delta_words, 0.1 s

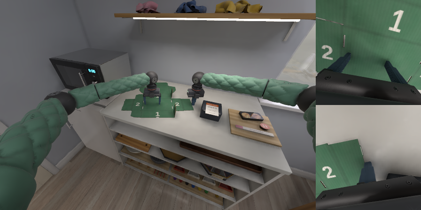R 271 549 713, 0 100 0, 100 0 0, 0. L -43 547 719, 0 100 0, 100 0 0, 100. Base. Head 0 38. Camera 561, 0 62 78, 100 0 0

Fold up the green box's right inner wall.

R left 3 up 3 tipaway 0 L right 1 down 15 near 1 tipaway 0 open 1 E500501
